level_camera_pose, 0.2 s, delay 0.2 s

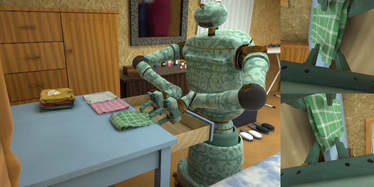R 13 383 922, -76 30 -57, -27 -95 -15, 40. L 56 384 840, -87 31 -37, 27 95 15, 40. Base. Camera 1204, 0 30 95, 100 1 0
R503596481424530443473405485040 L514596460413531463527595515040 B500500500

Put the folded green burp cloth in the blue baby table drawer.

R504593481424531443473405485022 L515593461413531463527595515022
